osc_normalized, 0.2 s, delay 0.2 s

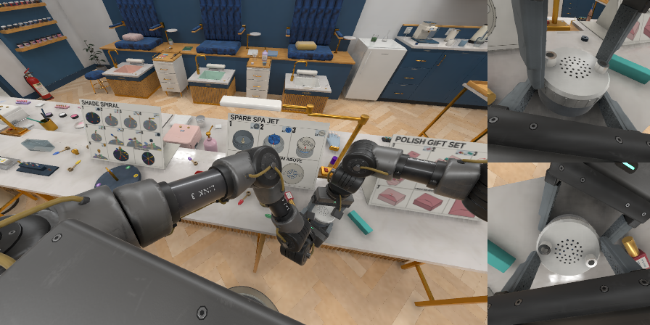R 518 -157 52, 0 0 -100, -23 97 0, 92. L 504 -151 15, 85 -39 -36, -42 -91 0, 90. Base. Head 20 48. Camera 124 26 669, 63 23 -74, 34 -94 0

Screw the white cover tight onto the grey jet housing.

[0.001, -0.004, 0.000, 0.003, -0.012, -0.108, -0.94, 0.000, 0.000, 0.000, 0.000, 0.000, 0.000, -0.43, 0.000, 0.000, 0.000, 0.000, 0.000]
